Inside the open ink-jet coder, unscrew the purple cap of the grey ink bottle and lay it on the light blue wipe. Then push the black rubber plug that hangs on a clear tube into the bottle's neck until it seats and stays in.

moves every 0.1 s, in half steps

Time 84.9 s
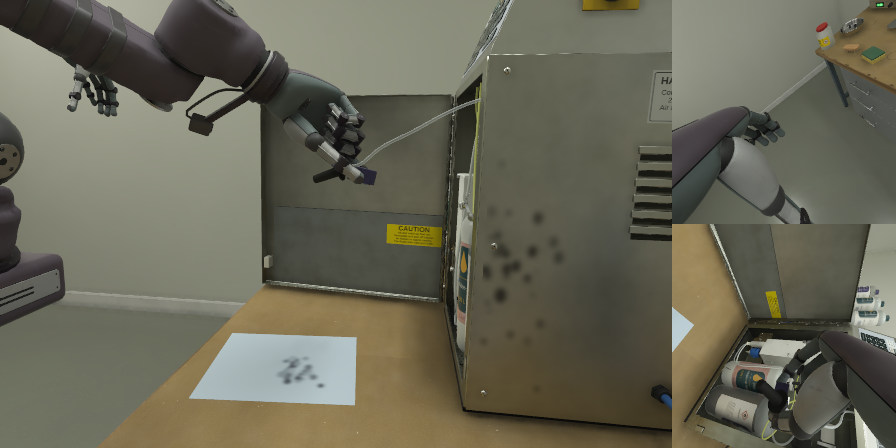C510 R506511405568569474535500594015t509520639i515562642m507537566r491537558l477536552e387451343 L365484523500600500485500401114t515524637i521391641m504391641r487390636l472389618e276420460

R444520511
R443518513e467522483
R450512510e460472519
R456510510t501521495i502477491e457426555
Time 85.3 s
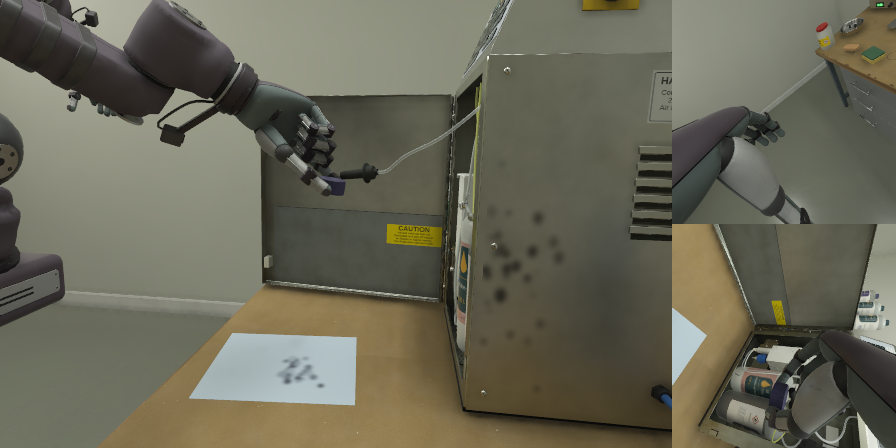C510 R497514406568569474536500593016t514519640i515561641m507537566r491537558l477536552e381453341 L365484523500600500485500401114t515524637i521391641m504391641r487390636l472389618e276420460

R463512509e466422562
R469514509e479448544
R481510503e490476522
Rt500521495e496490509
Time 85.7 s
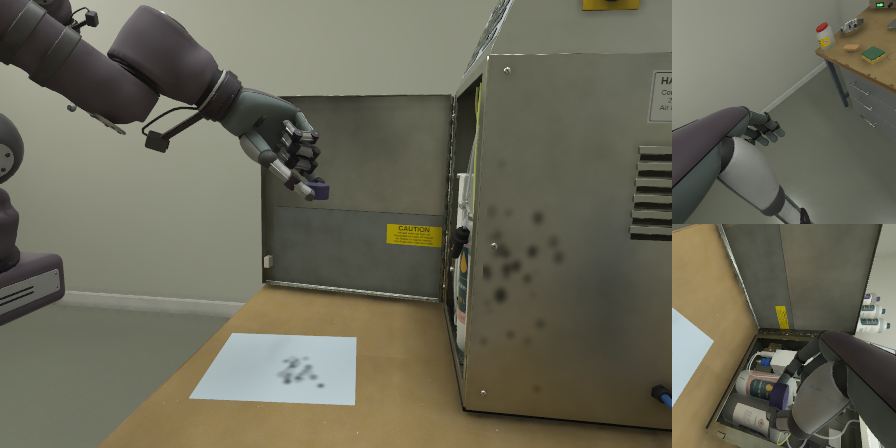C510 R493516407568569474536500593015t513519640i514561641m507537566r491537558l477536552e376443349 L365484523500600500485500401114t515524637i521391641m504391641r487390636l472389618e276420460

hold
hold
hold
R498510500500496500500
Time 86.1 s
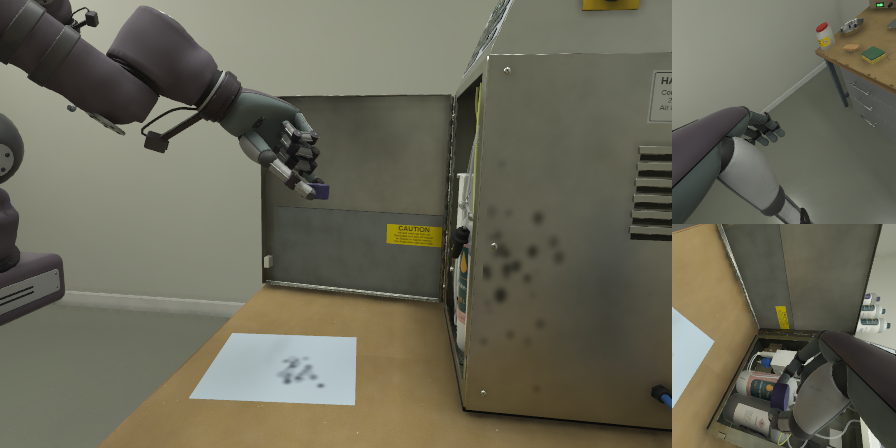C510 R493516407567569474535500594015t510519639i514561641m507537566r491537558l477536552e375443349 L365484523500600500485500401114t515524637i521391641m504391641r487390636l472389618e276420460

R500526498500492500500
R502552492500486500500
R504574491500480500500e531588434
R505594489502474500500
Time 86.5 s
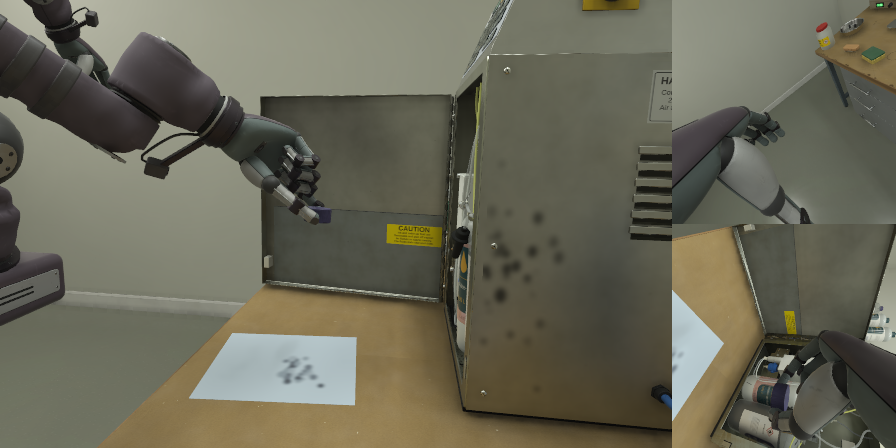C510 R494525406570569481527500596015t509519639i514561641m507537566r491537558l477536552e379451343 L365484523500600500485500401114t515524637i521391641m504391641r487390636l472389618e276420460

R504608491502470500500
R503612488500468500500e531602450
R503614488500470500500
R505612489500470500500
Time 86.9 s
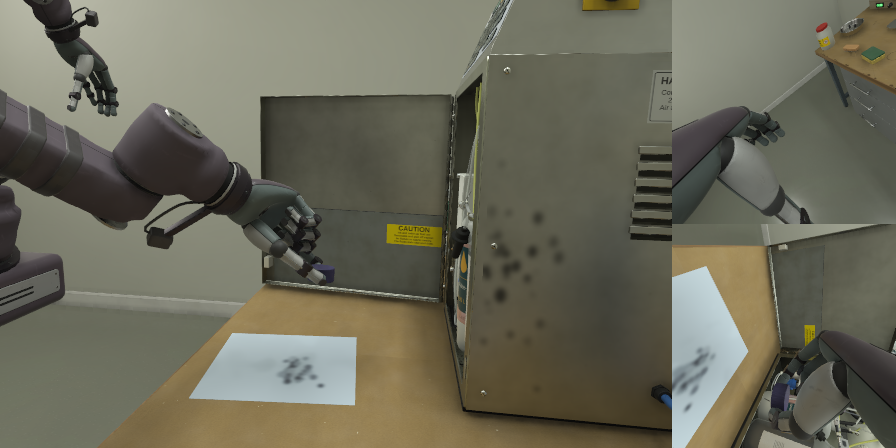C510 R495543405572569493511500599015t509519639i514561641m507537566r491537558l477536552e385470332 L365484523500600500485500401114t515524637i521391641m504391641r487390636l472389618e276420460

R505610489500470502500
R504602491500472502500
R504592491500476502500e549526500
R501574494500484500500e537528499
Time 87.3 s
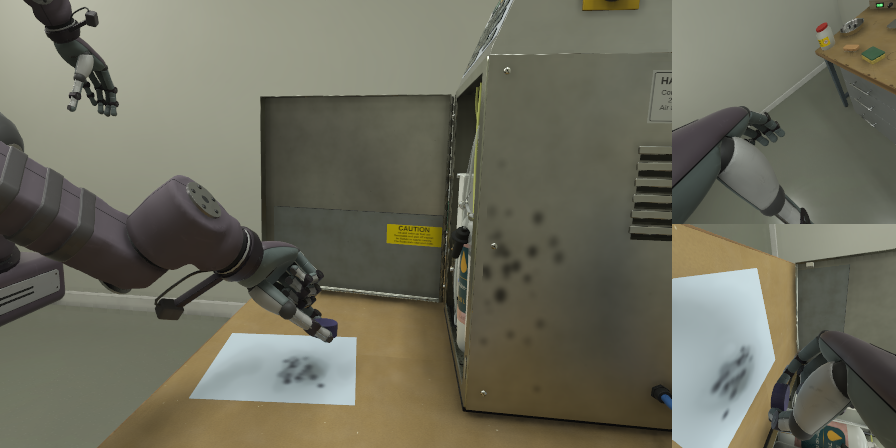C510 R496563404572569506492500600015t509519639i514561641m507537566r491537558l477536552e392478330 L365484523500600500485500401114t515524637i521391641m504391641r487390636l472389618e276420460

R501558496500490500500t502521495e529524499
R498544500e516528496
R498534500e513526497
R498524500e509522498
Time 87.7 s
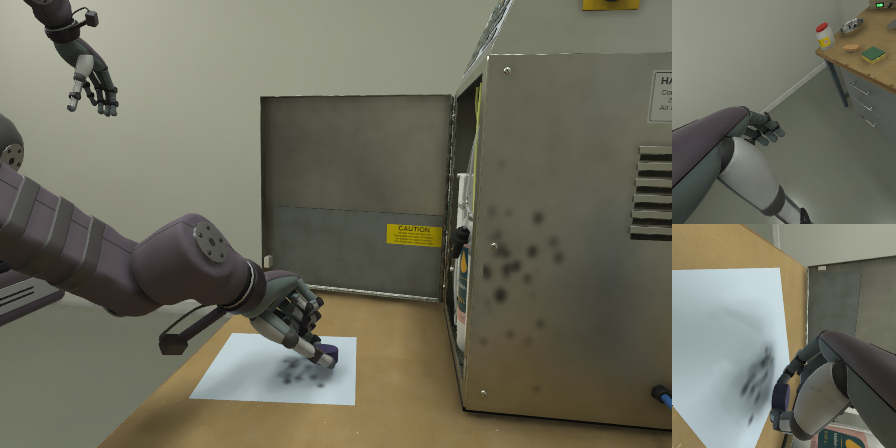C510 R496571404572569508489500599015t507519639i514561641m507537566r491537558l477536552e396483330 L365484523500600500485500401114t515524637i521391641m504391641r487390636l472389618e276420460

R498516500e503516497
Re502510499
hold
hold
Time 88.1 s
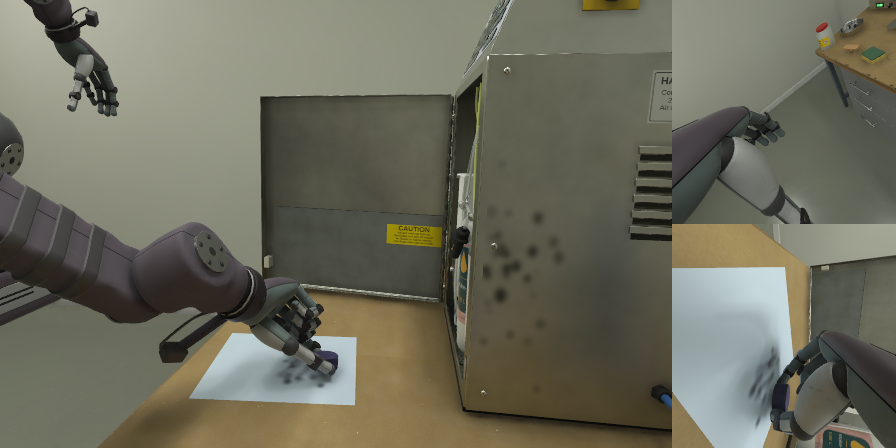C510 R496573404571570508489500599015t507519639i514561641m507537566r491537558l477536552e396485329 L365484523500600500485500401114t515524637i521391641m504391641r487390636l472389618e276420460

hold
R498500500508500500500e503500503
R499502498514500501500e502502500
R499504498518500501500e504500501
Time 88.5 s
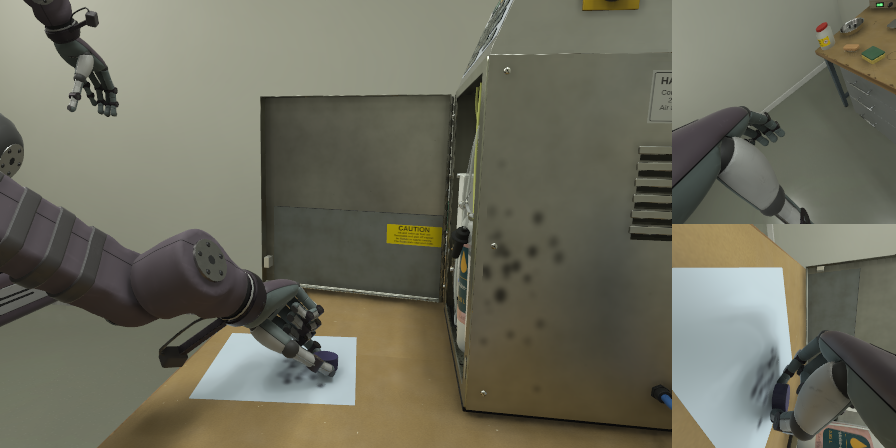C510 R496573404571569512489494599015t507519639i514561641m507537566r491537558l477536552e396485329 L365484523500600500485500401114t515524637i521391641m504391641r487390636l472389618e276420460

R499504498516500500500
R498504500512500501500
R500506500t504516497i503482494
Rt501506499i501494498e506496501
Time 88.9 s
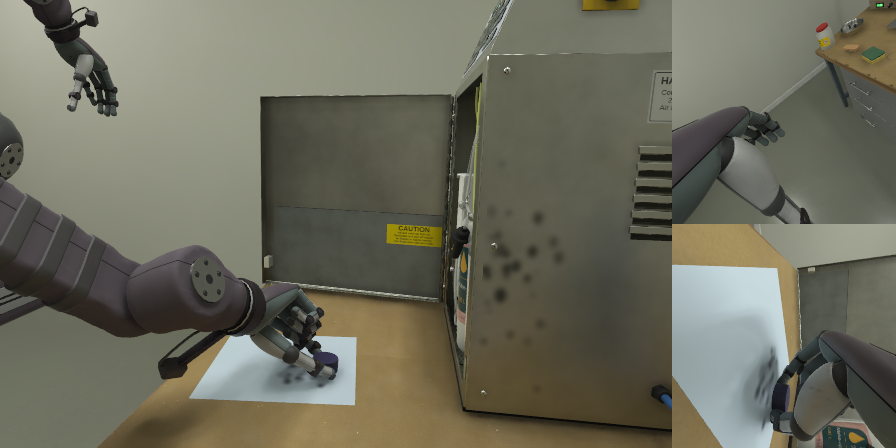C510 R496574404571569517489488599015t507519639i514560641m507537566r491537558l477536552e397485330 L365484523500600500485500401114t515524637i521391641m504391641r487390636l472389618e276420460

Rt500499500i500502500
Rt500498500i500504500
Rt500496500i500506500
Rt505492500i501513500m500498506r500498505l500498505
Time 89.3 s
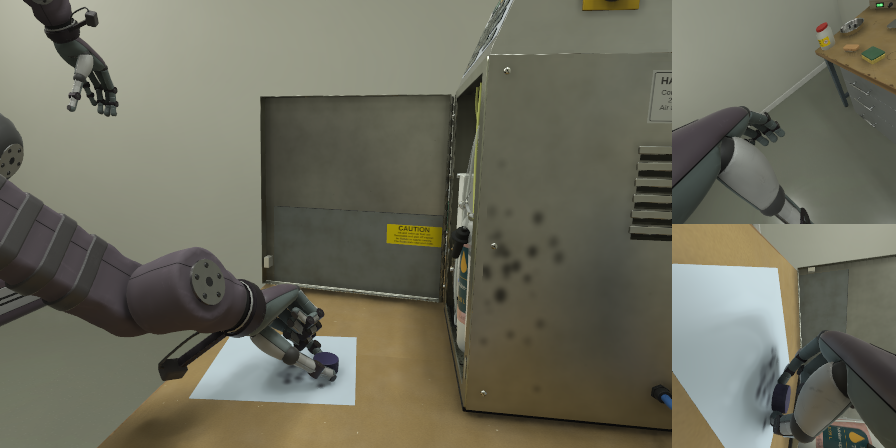C510 R496574404571569517489487599020t506516639i514565640m507537566r491537558l477535552e397484330 L365484523500600500485500401114t515524637i521391641m504391641r487390636l472389618e276420460

Rt508491500i501513500m500499507r500498506
Rt511491501i501510500m500499507r500498506l500498505
Rt513492501i501500500m500500507r500498506l500499505
Rt514493501i500496500m499499506r500498506l500499505
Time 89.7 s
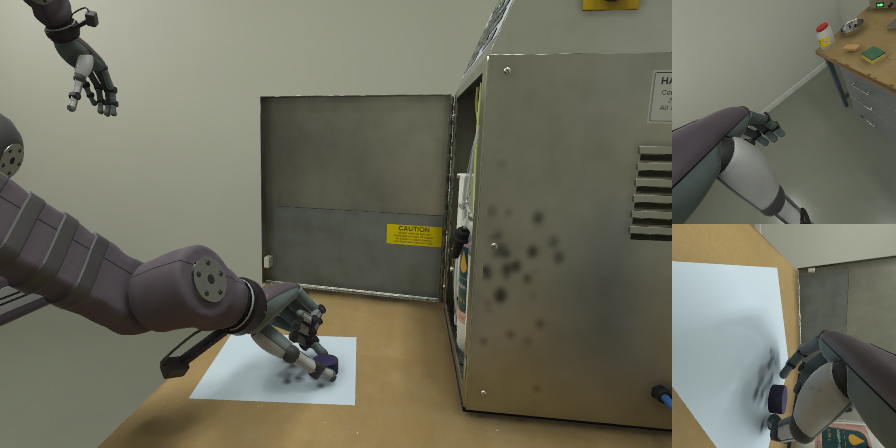C510 R497574404571568517488488599029t508511639i516575641m507536576r491533567l477533560e398484330 L365484523500600500485500401114t515524637i521391641m504391641r487390636l472389618e276420460

Rt515494501m499499504l500499504
R497506495t516494501m500500502
Rt517494501i500499500
Rt518494501m500500501
